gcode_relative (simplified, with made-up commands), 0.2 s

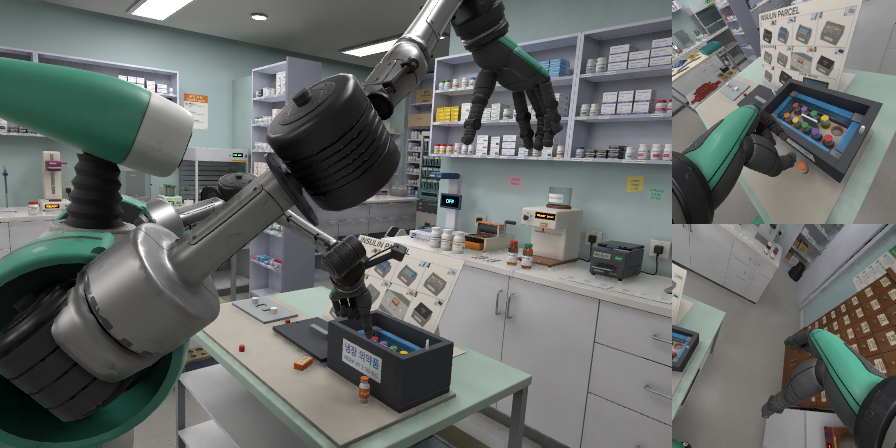R 568 -135 556, -1 0 -100, 100 0 -1, 96, tips 15 -12 123, 21 106 124, 4 106 125, -13 107 122, -28 104 102. L 511 148 170, 30 -3 -95, -26 -97 -5, 12, tips 15 -27 124, 15 -66 125, 6 -43 73, -10 -40 66, -22 -40 59. Base. Camera 96 -665 523, 38 91 -15, 93 -38 4

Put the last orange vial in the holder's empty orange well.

T2 G91 G1 X-3.0 Y-7.0 Z-38.3 A-0.7 B-2.2 C0.0 S11.9
T2 M100 (middle) 0.2 -0.7 1.1
T2 M100 (little) -0.3 0.6 1.1
